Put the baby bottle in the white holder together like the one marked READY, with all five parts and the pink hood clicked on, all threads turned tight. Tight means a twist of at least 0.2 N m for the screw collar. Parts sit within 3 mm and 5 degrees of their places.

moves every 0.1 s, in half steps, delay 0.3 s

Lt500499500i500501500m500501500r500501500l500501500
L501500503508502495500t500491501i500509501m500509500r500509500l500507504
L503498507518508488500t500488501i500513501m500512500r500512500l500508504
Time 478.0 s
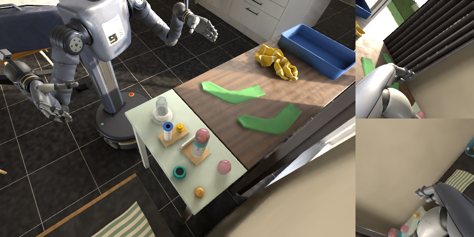C556 R416621347600508502501513401096t515488623i521606624m504606625r487607622l472604602e359693388 L533625454501502400401490498096t515512623i521394624m504394625r487393622l472396602e494691542

L504496512527512480500t500492501i500506501m500512500r500512500
L505496515536514473500t500494500i500505500m500505500r500505500l501506503
L505498515540516471500t500498500i500501500m500499500r500504500l500503501
L506496513541518469500t500486501i500507500m500502500r500502500l500502501
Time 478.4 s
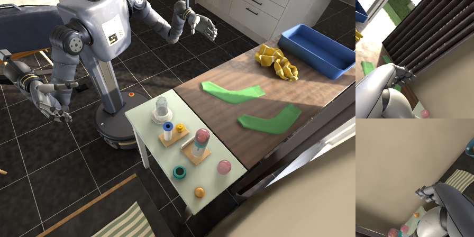C556 R416621347600508502501513401096t515488623i521606624m504606625r487607622l472604602e359693388 L533625455498511401400496502082t515502624i521405625m504404625r487403622l472403606e497689544

L504496512542520468500t500498500i500502500
L505496515542520468500t500489500i500505500m500504500
L505498515539522468500t500505499i500499500m500501500
L504498512539524468500
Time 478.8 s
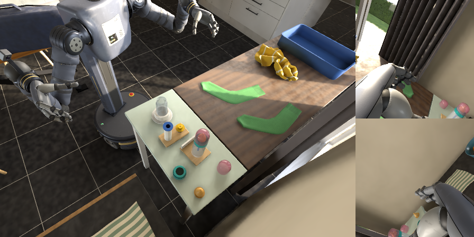C556 R416621347600508502501513401096t515488623i521606624m504606625r487607622l472604602e359693388 L534626458492542410403516516069t515493625i521410626m504407625r488409622l472406608e505675555

L502498511539524468500
L502498511537524469500
L502500511537528469500
L502500511537530469500
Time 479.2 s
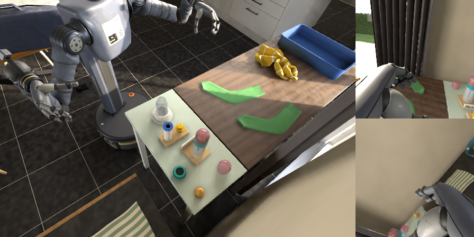C556 R417621347600508502501513401096t515488623i521606624m504606625r487607622l472604602e359693388 L535626462492570429414530540071t515496624i521410626m504409625r488409622l472407608e511662560

L502500511535530468500
L501500513534530470500
L500500512534532470500
L501502510533534471500
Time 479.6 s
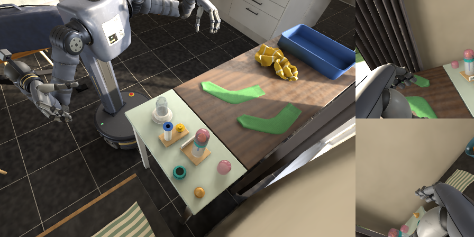C556 R417621347600508502501513401096t515488623i521606624m504606625r487607622l472604602e359693388 L536627465498588453433534566072t515497624i521410626m504409625r488409622l472407608e515653560

L501502510532536473500
L501502513530536472500
L501504513529534473500
L500504512525534476500
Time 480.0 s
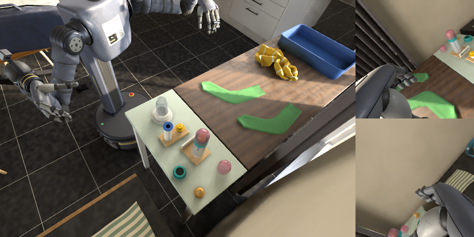C556 R416621347600508502501513401096t515488623i521606624m504606625r487607622l472604602e359693388 L536628469510596476460526588072t515497624i521410626m504409625r488409622l472407608e518646558

L501502510522530481500
L499502509520526484500
L500502507516520486500
L500502507513516487500
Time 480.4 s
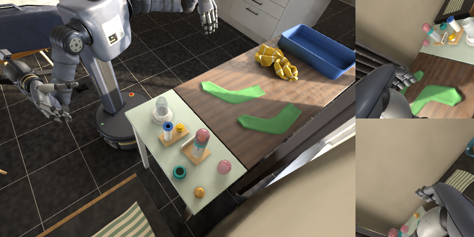C556 R416621347600508502501513401096t515488623i521606624m504606625r487607622l472604602e359693388 L537629472525596491489512599072t515497624i521410626m504409625r488409622l472407608e519641555

L500500504508510491500
hold
hold
B501500499
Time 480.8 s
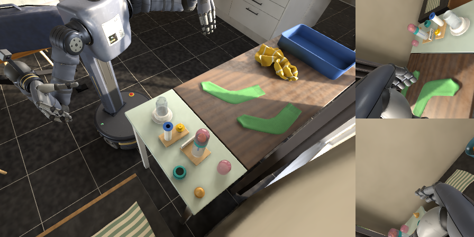C556 R417621347600508502501513401096t515488623i521606624m504606625r487607622l472604602e359693388 L537629474534594498504500600072t515497624i521410626m504409625r488409622l472407608e520639554

B507500490
B517500474
R502502497 L503504495 B528499457
L506506490502502501500 B536498444
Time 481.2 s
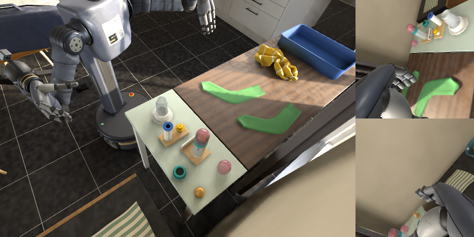C556 R416621347600508502501513401096t515488623i521606624m504606625r487607622l472604602e359693388 L537629474535594498505500600072t515497624i521410626m504409625r488409622l472407608e520639553

R501504494 B541498437
B543497435
B542497437
B537498445
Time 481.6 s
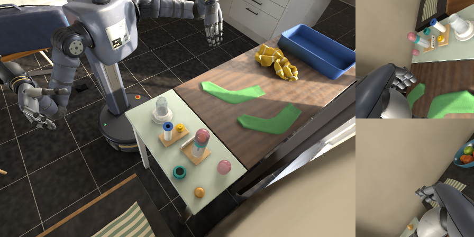C556 R406621338599508488487513402096t515488623i521606624m504606625r487607622l472604602e356693387 L545629446534594493520500598072t515497624i521410626m504409625r488409622l472407608e536639532

L498498501 B529499458
B519499471
R499496506 B509500487
R501496506 L498496508
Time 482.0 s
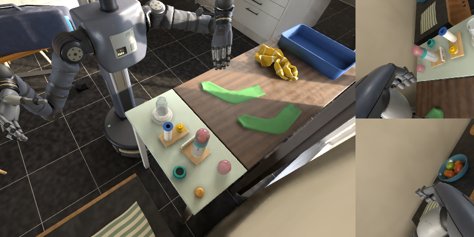C556 R393621329596508472471513405096t515488623i521606624m504606625r487607622l472604602e352693386 L548629412532594488536500593072t515497624i521410626m504409625r488409622l472407608e556639494

hold
hold
hold
hold
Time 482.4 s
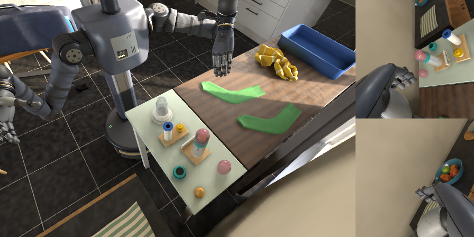C556 R390621327594508467466513407096t515488623i521606624m504606625r487607622l472604602e350693386 L548629402532594486541500591072t515497624i521410626m504409625r488409622l472407608e560639482

R498500500
hold
hold
hold
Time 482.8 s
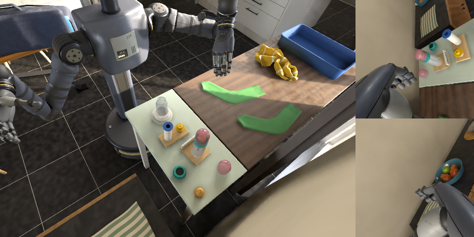C556 R390621327594508467466513407096t515488623i521606624m504606625r487607622l472604602e350693386 L548629402532594486540500591072t515497624i521410626m504409625r488409622l472407608e560639483

hold
R500508500e500508500 L500508500e500508500
R500524500e500524500 L500524500e500524500
R500540500e502540502 L500540500e500540502
R500548500e505546505 L500548500e499546504
R500548500e507548508 L500548500e499546504
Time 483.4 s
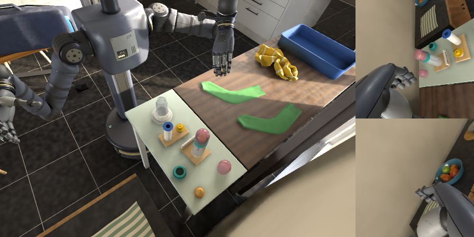C556 R389622327594508467466513407096t515488623i521606624m504606625r487607622l472604602e351693386 L548630402532594486541500591072t515497624i521410626m504409625r488409622l472407608e560639483

R500542500e502542502 L500542500e500540502
R500530500e493532492 L500530500e501534496
R500514500e490518488 L500514500e501522494
hold
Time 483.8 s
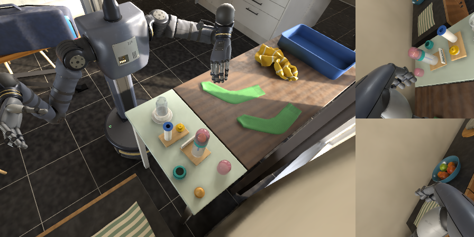C556 R389632327594508467466513407096t515488623i521606624m504606625r487607622l472604602e352703388 L548640402531594486541500591072t515497624i521410626m504409625r488409622l472407608e560649483

hold
R500500502 L500500502
hold
hold
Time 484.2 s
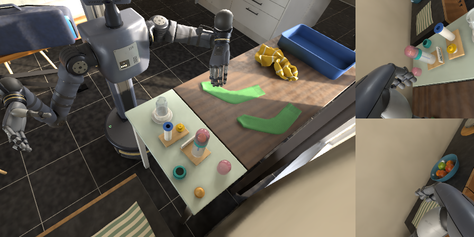C556 R389636327594508467466513407096t515488623i521606624m504606625r487607622l472604602e350708386 L548644402532594486540500591072t515497624i521410626m504409625r488409622l472407608e560654483

Ri499500500m500496500
Ri497500500m500476497r500484501l500495502
Ri496500500m501450480r500456492l502471507
Ri495500500m502446456r502439465l506443491
Rm502467457r503454448l507443463
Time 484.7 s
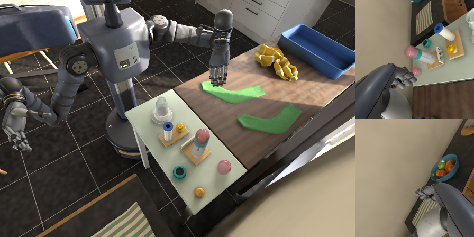C556 R389636327594508467466513407096t515488623i521606624m504605625r487607622l472604602e350708386 L548644402532594486541500591072t515497624i521410626m504409625r488409622l472407608e560654483

Rm501489475l504469455
Rl500493469
Rm500499495l500500490
Rr500501496l501501495
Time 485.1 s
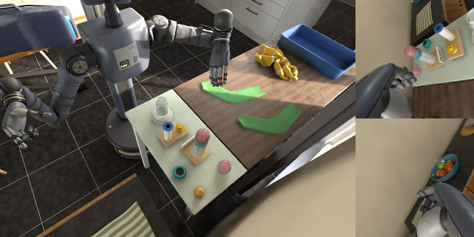C556 R389636327594508467466513407072t515488623i515605624m506546585r489542588l478545592e350708386 L548644402532594486541500591072t515497624i521410626m504409625r488409622l472407608e560654483

Rr500501496l501501497
Rr500500498
Rr500500499
hold
